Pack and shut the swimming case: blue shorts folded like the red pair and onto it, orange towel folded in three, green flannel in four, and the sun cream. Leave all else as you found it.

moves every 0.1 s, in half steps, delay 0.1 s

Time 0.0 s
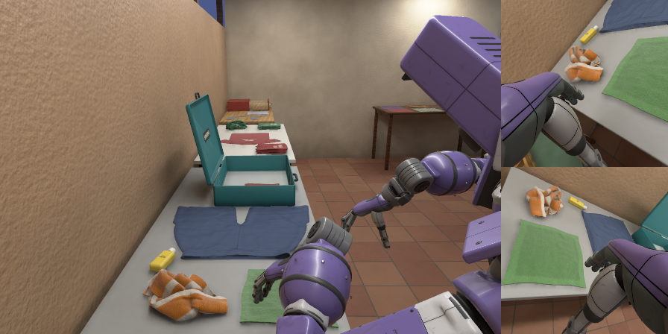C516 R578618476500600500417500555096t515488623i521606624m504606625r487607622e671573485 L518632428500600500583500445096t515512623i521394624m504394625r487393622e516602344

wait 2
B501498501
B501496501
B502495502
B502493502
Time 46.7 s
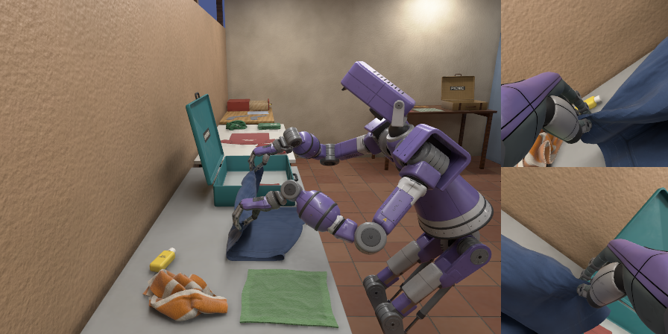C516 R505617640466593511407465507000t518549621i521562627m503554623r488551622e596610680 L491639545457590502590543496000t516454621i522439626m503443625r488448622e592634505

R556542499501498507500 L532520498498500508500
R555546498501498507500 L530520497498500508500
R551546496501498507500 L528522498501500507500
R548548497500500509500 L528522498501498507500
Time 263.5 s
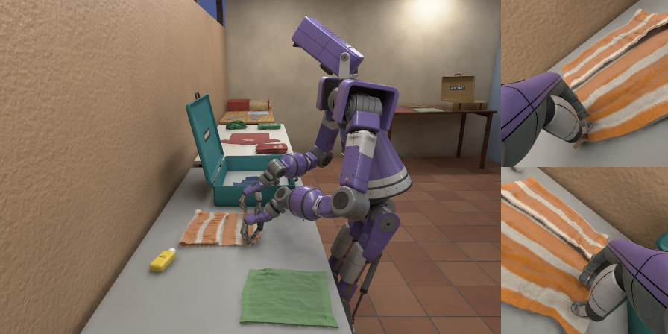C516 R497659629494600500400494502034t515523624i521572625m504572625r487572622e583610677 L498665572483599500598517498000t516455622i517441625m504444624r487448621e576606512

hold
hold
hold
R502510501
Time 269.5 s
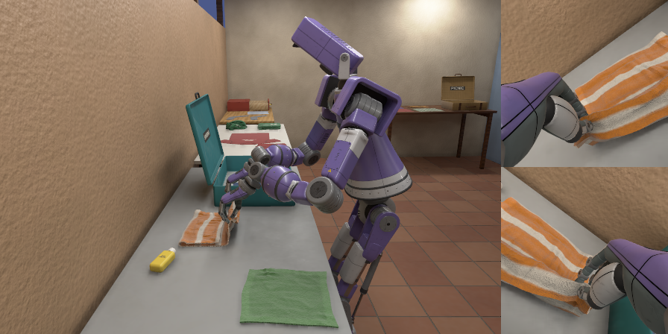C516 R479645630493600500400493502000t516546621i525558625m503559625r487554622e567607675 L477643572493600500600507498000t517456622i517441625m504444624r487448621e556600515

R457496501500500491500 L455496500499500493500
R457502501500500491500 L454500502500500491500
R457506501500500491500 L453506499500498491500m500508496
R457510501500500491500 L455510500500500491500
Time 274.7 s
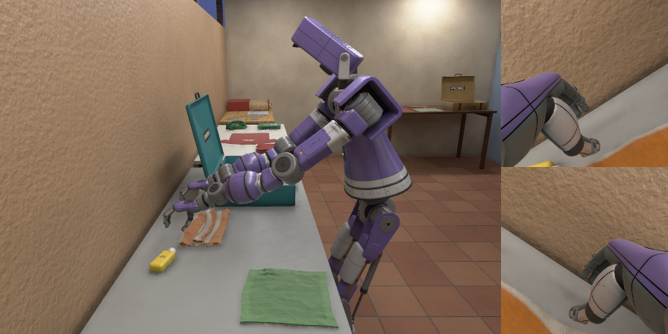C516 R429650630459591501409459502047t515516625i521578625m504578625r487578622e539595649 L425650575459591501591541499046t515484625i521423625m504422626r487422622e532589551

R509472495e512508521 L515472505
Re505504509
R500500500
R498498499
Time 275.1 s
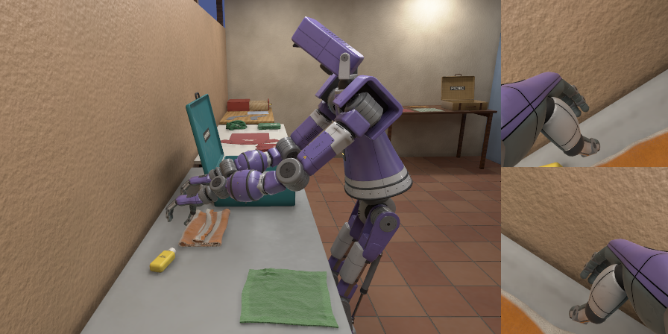C516 R430645629459591501409459501047t515516625i521578625m504578625r487578622e542597653 L427645575459591501591541499046t515484625i521423625m504422626r487422622e535592543

L500498500t500501500i500499500r500499500
R517496497t500495500i500505500m500505500r500505500 L518494504t500505500i500495500m500495500r500495500
R537490493499500497500t500499500i500500501m500501500r501500500 L544492506499500497500t500501500i500499500m500499500r500499500
R551490492500500496500t500495500i500505500m500505500r500505500 L561492508500500496500t500505500i500495500m500495500r500495500
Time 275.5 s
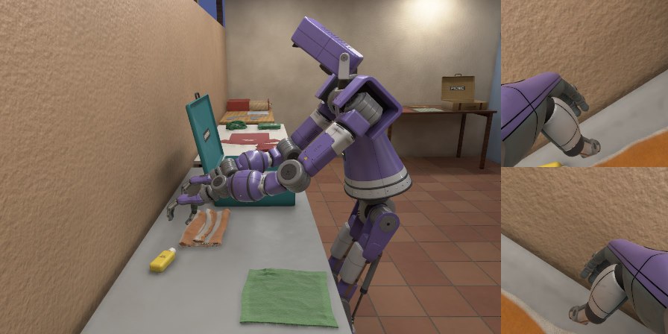C516 R433645629460592501409460502051t515514625i521580625m504580625r487581622e543598654 L430645576459591501591541499051t515486625i521420625m504420626r487419622e536593542

R558492491500500496500t500499500i500501500m500501500r500500499 L566492510500500496500t500501500i500499500m500499500r500499500
R559502489500500496500t500494500i500506500m500506500r500506500 L564500511500500496500t500506500i500494500m500494500r500494500
R557508492500500496500t500498500i500501500m500501500r500501500 L562508510501500494500t500502500i499499500m500499500r500499500
R555518492498500495500t500494500i500505500m500505500r500506500 L556520508499500493500t500506500i499495500m500495500r500495500
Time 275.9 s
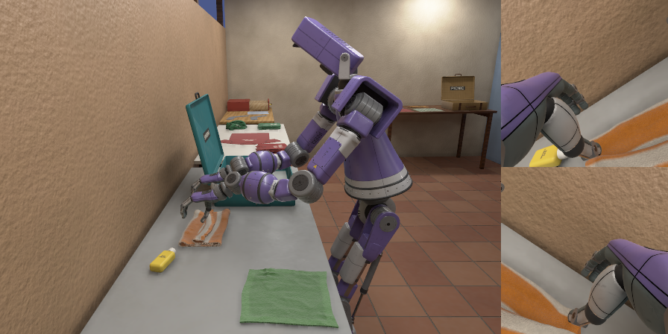C516 R445644627463593501407463502059t515510625i521584626m504584625r487584622e552604659 L444644578462593501593538499059t515490625i521416626m504416626r487415622e545600534

R553528492499500493500t500490500i500509500m500509500r500510500 L554528509t500510500i500491500m500491500r500491500
R536524495t500487500i500514500m500513500r500514500 L536524504499500497500t500513500i500487500m500486500r500487500
R515510496m500510500 L514510503i500490500
L502502501501502498500
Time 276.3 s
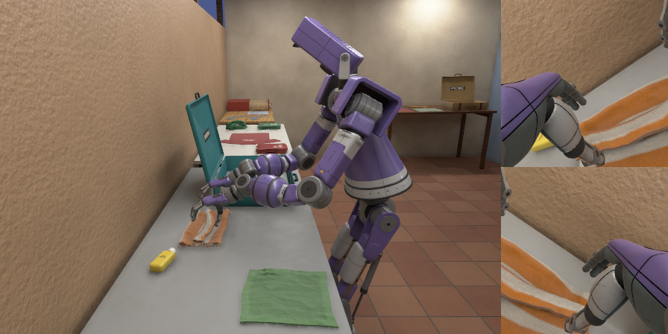C516 R455648625466594500406466502082t515498625i521596626m504595625r487596622e560608661 L453648579465594500594535499082t515502625i521405626m504405626r487404622e552604531

R498500499
L498500499500500500500
hold
L500500500
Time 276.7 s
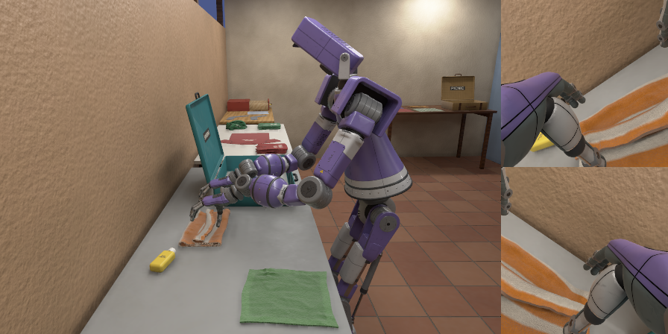C516 R454648625466594500406466502087t515496625i521598626m504598625r487599622e560608661 L453648579466594500594534498088t515504625i521402626m504402626r487402622e552604531

R497512501 L498512499
R494528499e494498495 L496526500
R487534498 L491534500
R481532502 L484532501
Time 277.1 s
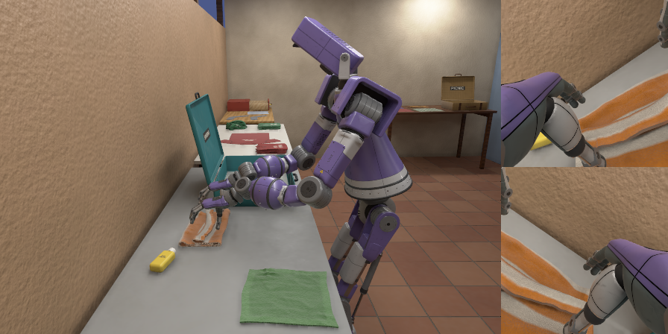C516 R454652625466594500406466502087t515496625i521598626m504598625r487599622e560608660 L453652579466594500594534498088t515504625i521402626m504402626r487402622e552604532

R477524502 L478524500
R475510501 L473512500
R475502501 L473502500
R478502500 L475500501
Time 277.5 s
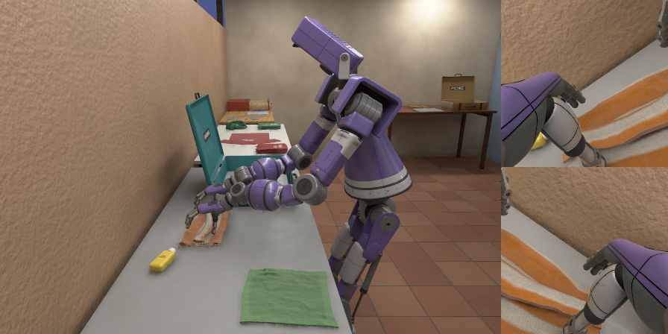C516 R448656625466594500406466502087t515496625i521598626m504598625r487599622e556607657 L448656579466594501594534498088t515504625i521402626m504402626r487402622e549603537

R478502500 L475500501
R478500500 L475500501
R478500500 L473500500
R478500500m500499500 L475500501m500501500
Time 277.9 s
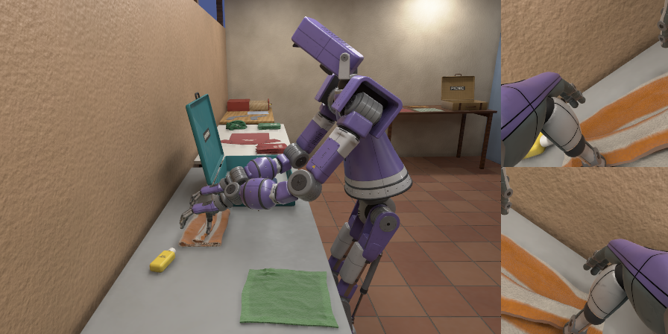C516 R444656625466594500406466502087t515496625i521598626m504598625r487599622e551604655 L443656579466594500594534498088t515504625i521402626m504402626r487402622e545601540

R479500501t500503500i500499500r500495500 L474500498t500497500i500501500r500504500
R479498501t500499500i500501500r500499500 L476500499t500501500i500499500m500500499r500500499
R480500499500500504500t500503500i500496500m500497500r500497500 L478500500500500504500t500498500i500502500m500500499r500503500
R480500499501500507500t500507501r500497500 L479500501501500507500t500489501i500507501m500504500r500503500
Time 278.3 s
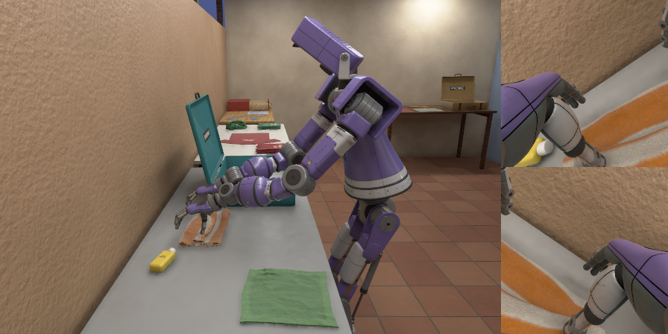C516 R439656626465594500406465502086t515496625i521599626m504597625r487596622e547601652 L437656579465594500594535498087t515504625i521402626m504402625r487404622e540598544

R482502500501500507500t500499500i500501500m500499500r500501500 L481500502501500507500t500498500i500502500
R483498503501500507500t500502500i500498500m500495500r500496500 L482500500499500506500t500498499i500504499m500506500r500505500
R484498501501502507500t500503499i500495500r500496500 L482500500499500506500t500501499i500507499m500505500r500505500
R482500500500500509500t500509500i500490500m500494500 L480498499500500509500t500497499i500503499m500506500r500505500
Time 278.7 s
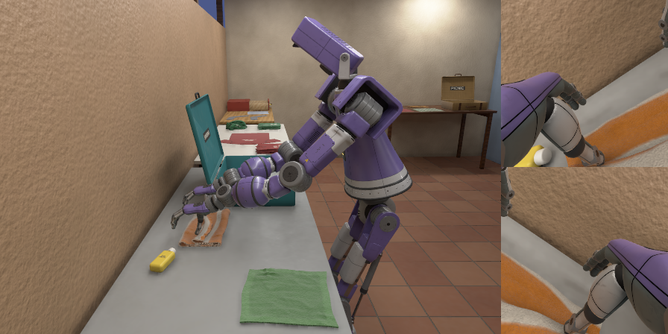C516 R435656626461592501408461502079t515500625i521595626m504593625r487594622e544600649 L433656580461592501592539498076t515499625i521408625m504408625r487409622e538596549

R482500500500500509500t500509500i500490500m500495500r500496500 L480498499500500509500t500492500i500505500m500505500r500505500
R484500501500500509500t500503500i500497500m500495500r500496500 L482500500500500509500t500495500i500506500m500505500r500505500
R489500499t500502500i500497500m500495500r500496500 Lt500495500m500505500r500504500
R496502498t500502500i500498500m500496500r500496500 L497502501t500497500i500502500m500501500
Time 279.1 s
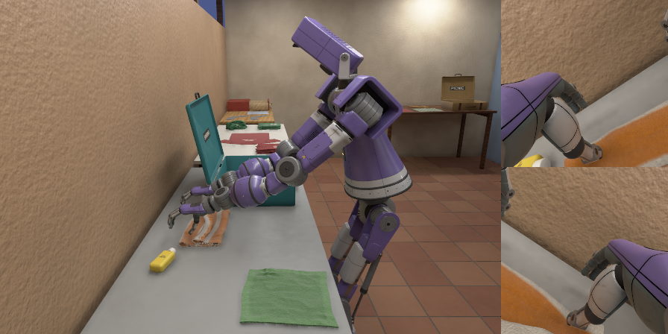C516 R431656626455589501411455502063t515508625i521586626m504586625r487588622e542598645 L428656580455589501589545498063t515493624i521416625m504414625r487415622e535592554

Rr500496500 Lt500486499i500507500m500504500
Rt500501500i500500499 Lt500498500i500501500m500502500
R499498502t500499500m500502500r500501500 Lt500502500i500499500m500501500
R503484504t500499500i500501500m500501500r500501500 L504484497
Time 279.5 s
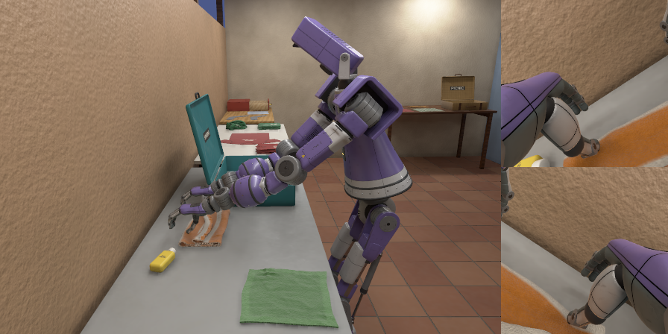C516 R431656626455589501411455502059t515510625i521584625m504583625r488584622e541597644 L428656580455589501589545498052t515485624i521420625m504417625r487416622e535592555

R509462504500500496500t500498499i500502500m500503500r500502500 L509462495500498496500
R522458504500500491500 L522458495500500491500
R534464503499500488500t500499500r500502500 L537464493501502489500i500499500r500499500
R551480505500500487500t500498500i500502500m500502500r500502500 L554480491500500487500
